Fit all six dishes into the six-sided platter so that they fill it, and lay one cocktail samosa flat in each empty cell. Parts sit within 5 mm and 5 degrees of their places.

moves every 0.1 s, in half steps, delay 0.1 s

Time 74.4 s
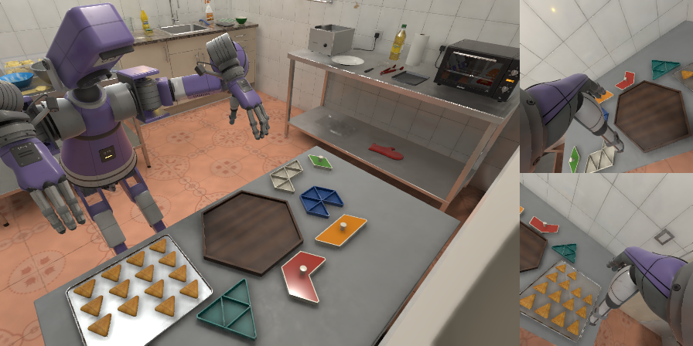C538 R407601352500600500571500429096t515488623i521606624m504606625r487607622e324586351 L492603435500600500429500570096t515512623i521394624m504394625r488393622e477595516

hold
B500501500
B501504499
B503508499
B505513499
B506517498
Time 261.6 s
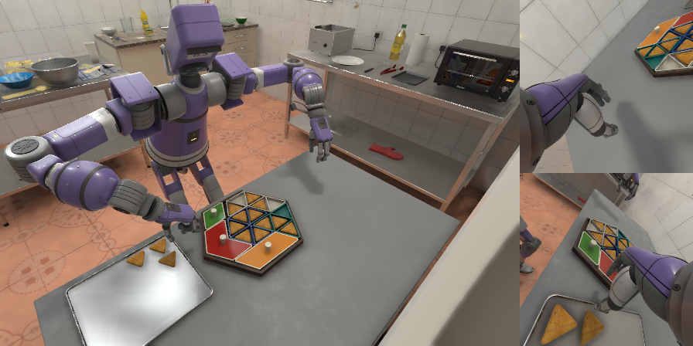C538 R446665384505600492586499550039t515510624i515583625m506544574r490540566e356608401 L558651473499600500465500594050t515485625i524421626m507421625r490460566e541604570

R460508455485474490500
R467512463488478492500
R478516478491486495500
R490512488495492497500
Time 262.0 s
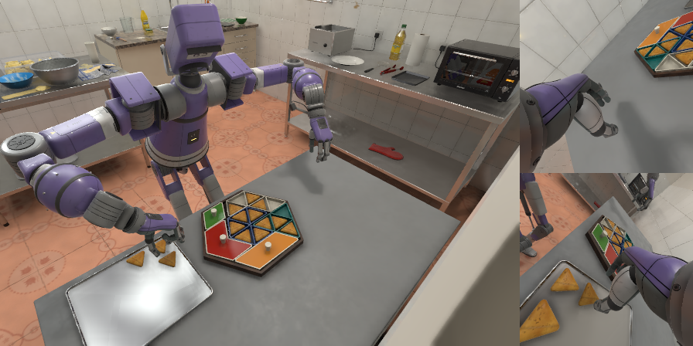C538 R439667375514598484576500565039t515510624i515583625m506544574r490540566e354607402 L558651473499600500465500594050t515485625i524421626m507421625r490460566e541604570

hold
R500502500
hold
hold
R500500500
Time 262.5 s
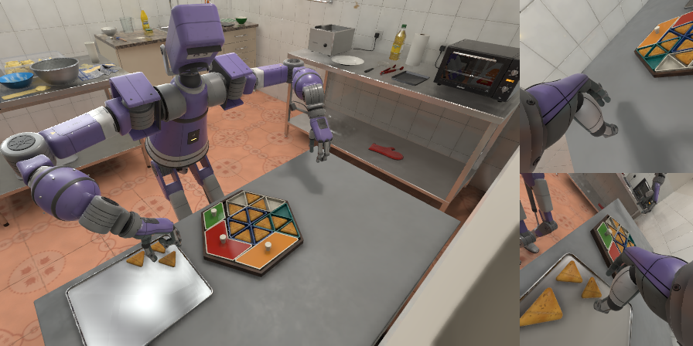C538 R438668374515597482575500566039t515510624i515583625m506544574r490540566e354607402 L558651473499600500465500594050t515485625i524421626m507421625r490460566e541604570

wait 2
R496508504
R493518510
R489532512
R489542512
R492536507
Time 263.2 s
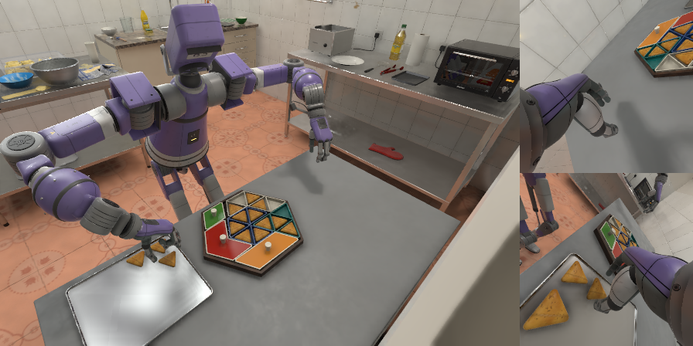C538 R436674376515597482575500566039t515510624i515583625m506544574r490540566e353608403 L558651473499600500465500594050t515485625i524421626m507421625r490460566e541604570

R496528503
R500516500
hold
hold
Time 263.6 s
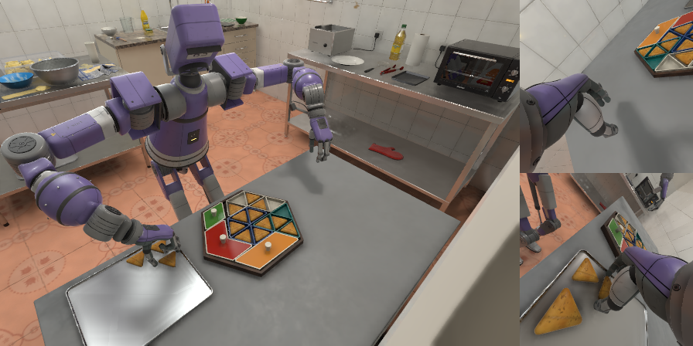C538 R435678377516597482575500566038t515510624i515582625m506544574r490540566e353608403 L558651473499600500465500594050t515485625i524421626m507421625r490460566e541604570

Rt500504500i500495500
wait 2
Rt501504500i501495500
Ri501495500
Rt501501500i501498500
Rt501505499i501494499m500500498r500500498
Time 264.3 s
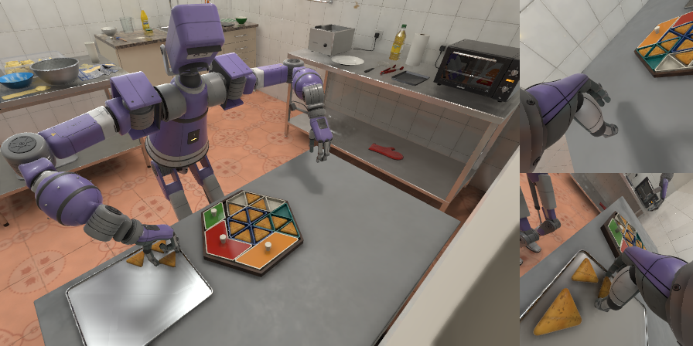C538 R436678377516597483575500566033t515513624i515579626m506544574r490540566e353608403 L558651473499600500465500594050t515485625i524421626m507421625r490460566e541604570

Rm500500497r500500497
Rt500506500i500494500m500500497r500500497
Rt500506500m500500497r500500497
R500494500i500494500m500500497r500500497
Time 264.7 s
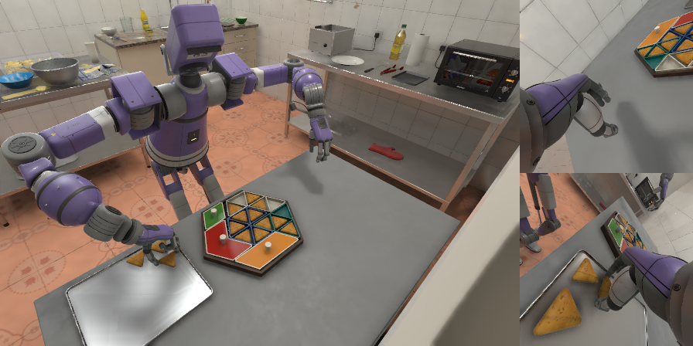C538 R435678377516597483575500566032t515514624i515577626m506544570r490540563e353608403 L558651473499600500465500594050t515485625i524421626m507421625r490460566e541604570

R502482501t500506499i501493499m500500497
R511462510502500501500m500500497r500501498
R524442528504500504500
R539440547509500509500
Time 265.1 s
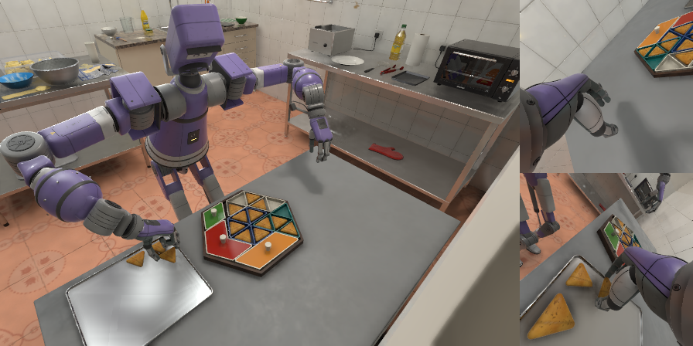C538 R438671380514598484575500566030t515515624i515576625m506544566r490541560e353607403 L558651473499600500465500594050t515485625i524421626m507421625r490460566e541604570

R554452566512500511500e525498477
R566470578514500512500
R569484580514498512500
R569496584516498513500
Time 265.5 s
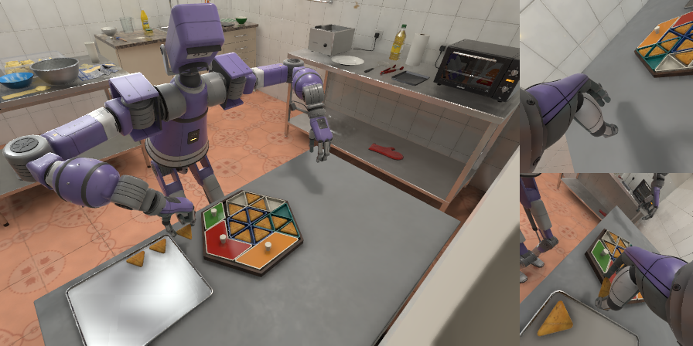C538 R451663396506600493574500567029t515515624i515575625m506544566r490541560e361608397 L558651473500600500465500594050t515485625i524421626m507421625r490460566e541604570

R570498587516500513500t501506500
R572500588514500512500e584514462
R571500585514500512500e591512465
R571500585515498514500e599514469
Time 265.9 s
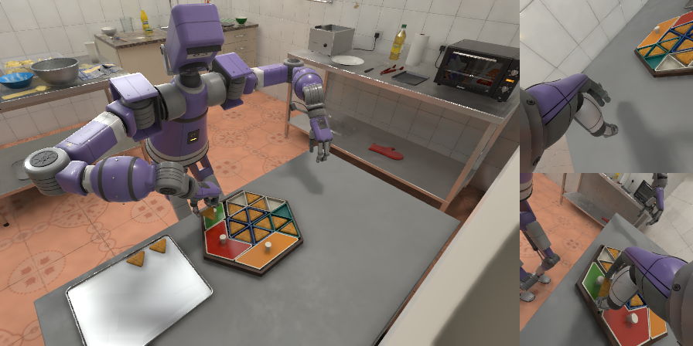C538 R466663415496600504574500567028t515516624i515575625m506544566r490541560e379612389 L558651473500600500465500594050t515485625i524421626m507421625r490460566e541604570

R571500585516500513500e606514477
R567506581514500512500
R562512576512500511500
R545518557510500507500
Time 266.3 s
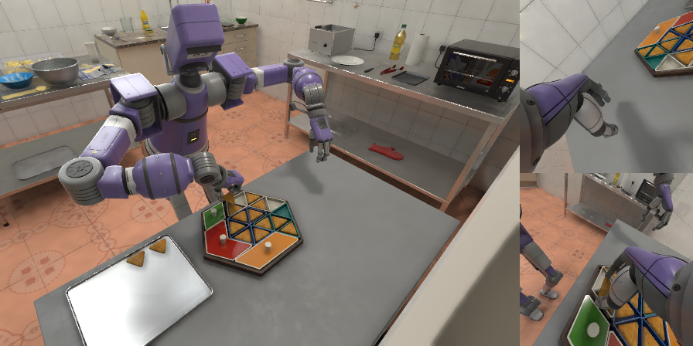C538 R480664433485598514573501568028t515517624i515575625m506544566r490541560e401615385 L558651473500600500465500594050t515485625i524421626m507421625r490460566e541604570

R525526531i500494500
R507528508
R500526500
R498522499
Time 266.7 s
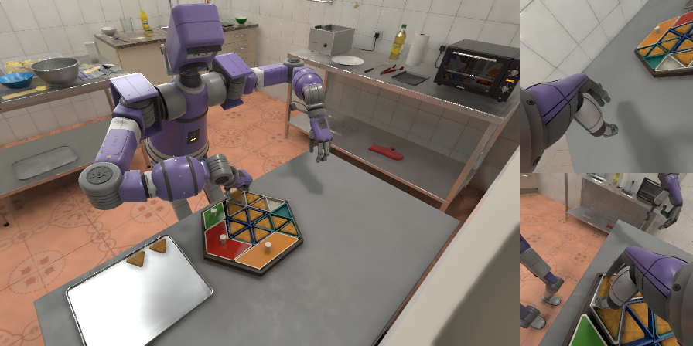C538 R483670437484597517573500568028t515517624i515574626m506544566r490541560e406619386 L558651473500600500465500594050t515485625i524421626m507421625r490460566e541604570

R500520500
R501512498500500500500
R500506500
hold
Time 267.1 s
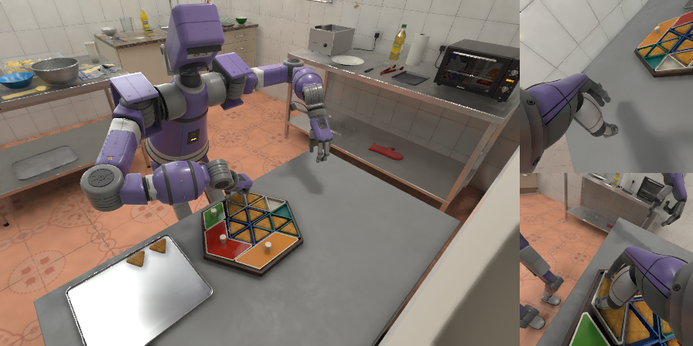C538 R483673437484597517573500568027t515517624i515574626m506544566r490541560e406621386 L558651473499600500465500594050t515485625i524421626m507421625r490460566e541604570

hold
Rt499506500i501495499
hold
hold
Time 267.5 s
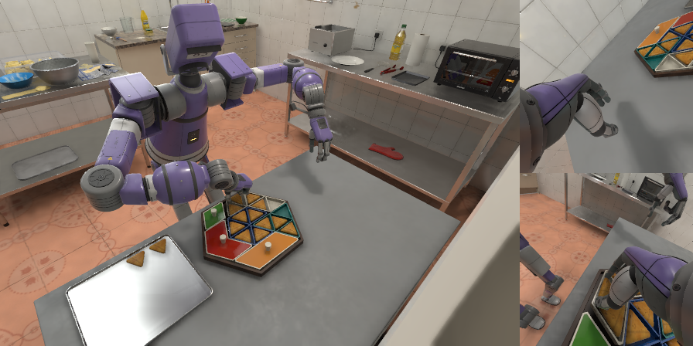C538 R483673437484597517573500568027t515517625i515574625m506544566r490541560e406621386 L558651473499600500465500594050t515485625i524421626m507421625r490460566e541604570

Rt500503500i500498500
Rt501500500i499500500
Rt501499500i500501500
Rt500498500i500501500
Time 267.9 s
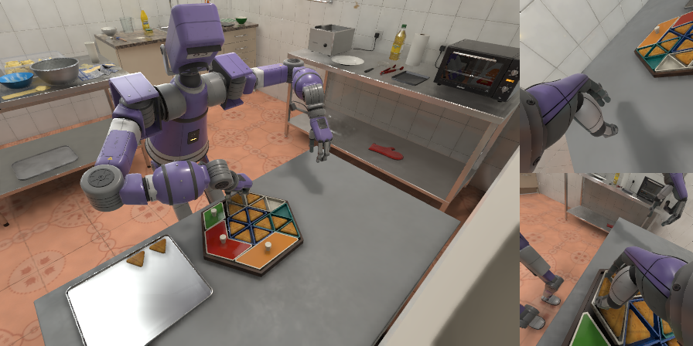C538 R483673437484597517573500568029t515516625i514575626m506544566r490541560e406621386 L558651473499600500465500594050t515485625i524421626m507421625r490460566e541604570

Rt500497500i500502500
Rt500497500i500503500
Rt500493500i500508500m500500503r500499502
Rt500496500m500500505r500499504
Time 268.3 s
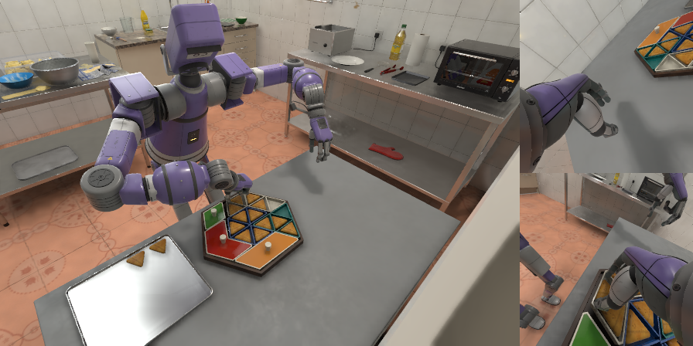C538 R483673437484597517573500568035t515512625i515580626m506544567r490541560e406621386 L558651473499600500465500594050t515485625i524421626m507421625r490460566e541604570

Rm500500506r500499505
Rr500500504
R498494499m500500503
R496484496500502500500t500499499
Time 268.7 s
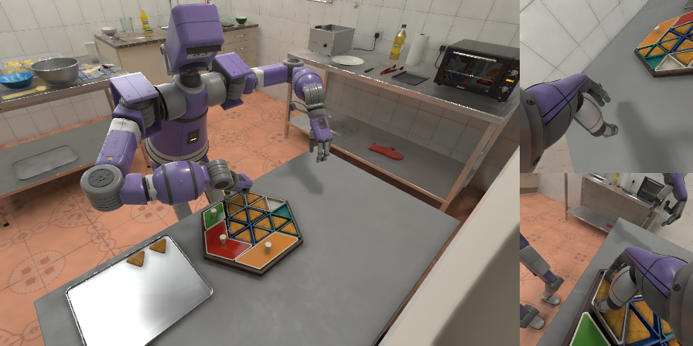C538 R483672437484597517573500568039t515510625i515583626m506544573r490540565e405620386 L558651473499600500465500594050t515485625i524421626m507421625r490460566e541604570

R482476482500508500500e470478496
R463470466498516499500
R445472450496524496500
R432480439496528496500
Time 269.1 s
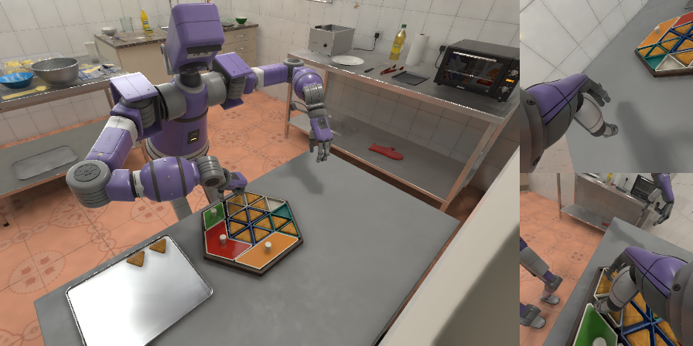C538 R476667430488598517581500559040t515509624i515584626m506544574r490540565e393615386 L558651473499600500465500594050t515485625i524421626m507421625r490460566e541604570

R427488432495530497500t500500501
R425494431495532497500
R424498428493534496500
R424500428492534498500
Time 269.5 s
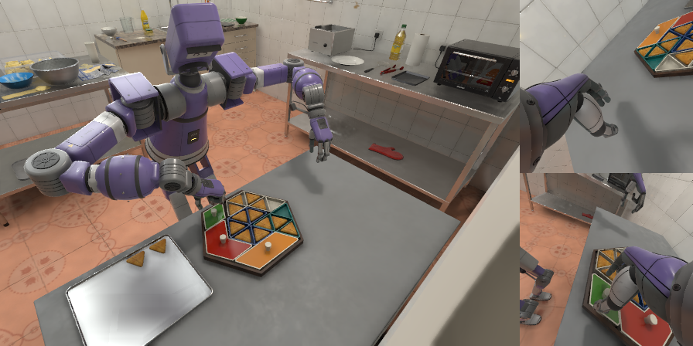C538 R460665415495599515593499538040t515509625i515584626m506544574r490540565e368611393 L558651473499600500465500594050t515485625i524421626m507421625r490460566e541604570

R425500431494532499500
R423500430494532499500
R425500431493532501500
R424500428491534500500
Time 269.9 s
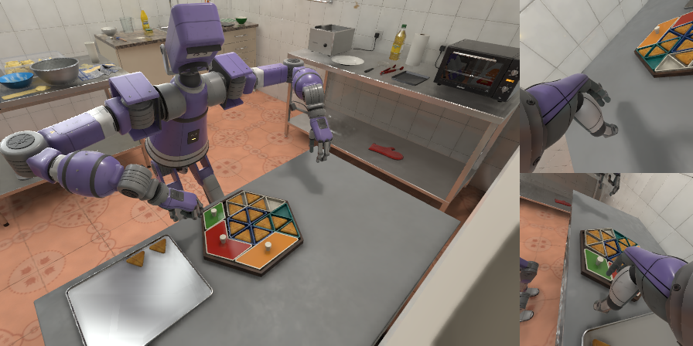C538 R444665400499599510599500514040t515509625i515584626m506544574r490540565e350605406 L558651473499600500465500594050t515485625i524421626m507421625r490460566e541604570

R426502429491534500500e446482553
R422502427493534501500
R425502431493532501500
R427508432493532501500
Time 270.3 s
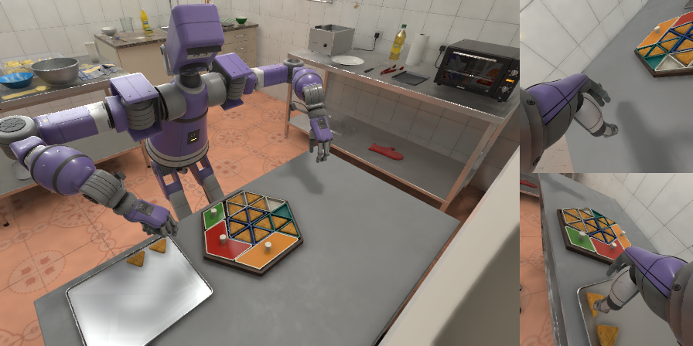C538 R427665384501600505599500489040t515509625i515584626m506544574r490540565e340601417 L558651473499600500465500594050t515485625i524421626m507421625r490460566e541604570

R431516436493530501500
R441524443495526502500
R458528459496518503500
R476526477496510503500
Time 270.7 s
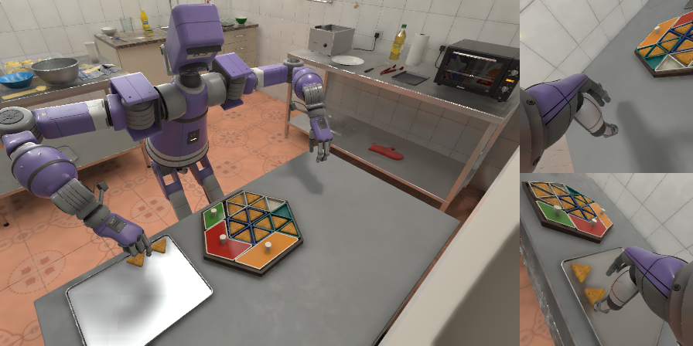C538 R415670372500600501596500470040t515509625i515584626m506544574r490540565e337599422 L558651473499600500465500594050t515485625i524421626m507421625r490460566e541604570

R491518491497504501500
R496510498
hold
hold
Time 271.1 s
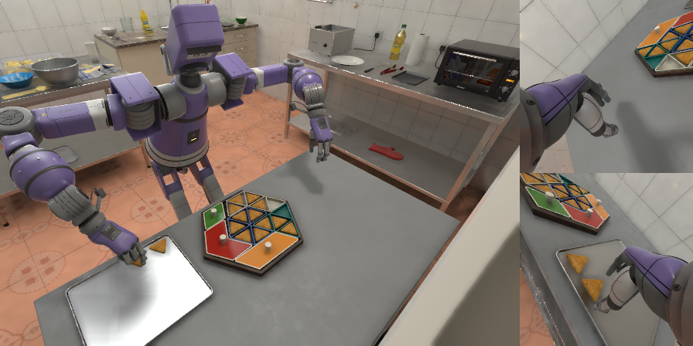C538 R413672371500600500595500469040t515509625i515584626m506544574r490540565e337599422 L558651473499600500465500594050t515485625i524421626m507421625r490460566e541604570

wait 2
R502504501
R502512501
R500520500
R500526500
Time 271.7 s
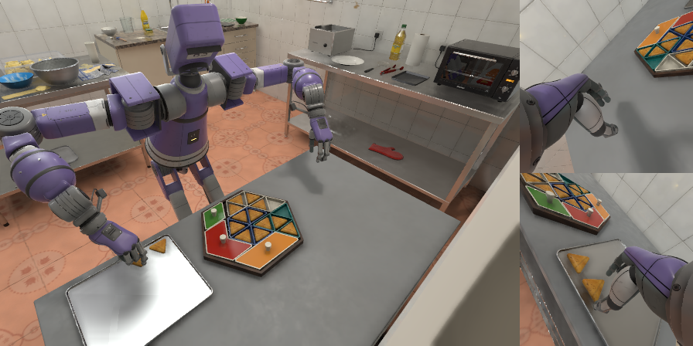C538 R414674371500600500595500469040t515509625i515584626m506544574r490540565e338599421 L558651473499600500465500594050t515485625i524421626m507421625r490460566e541604570

R501522498
R500516500
hold
hold
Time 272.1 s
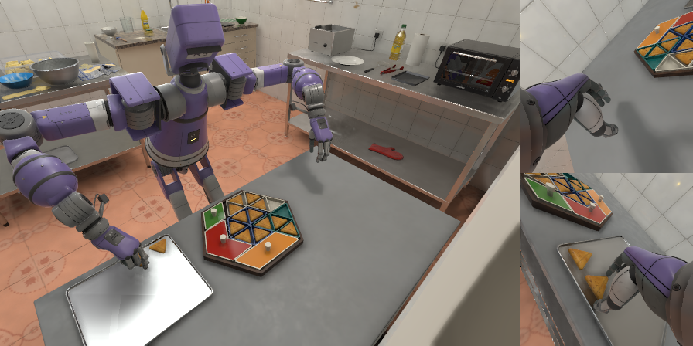C538 R414678371500600500595500469040t515509625i515584626m506544574r490540566e338600420 L558651473499600500465500594050t515485625i524421626m507421625r490460566e541604570

Rt500501500i500497500
Rt501504500i501494500m500500497r500500498
Rr500500497
Rt501505500i501495500m500500497r500500497
R500500500t500506499i500495499m500500497r500500497
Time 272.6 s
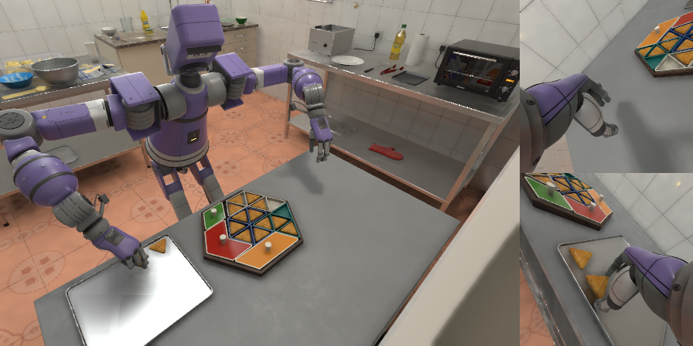C538 R414678371500600500595500469035t515512625i515579626m506544571r490540563e338600420 L558651473499600500465500594050t515485625i524421626m507421625r490460566e541604570

R500488500i500495499m500500497r500500497e498506504
R504474500t500506499i500494499m500500497r500501498
R521456508497502501500r500501498
R541444521495502502500i500494500
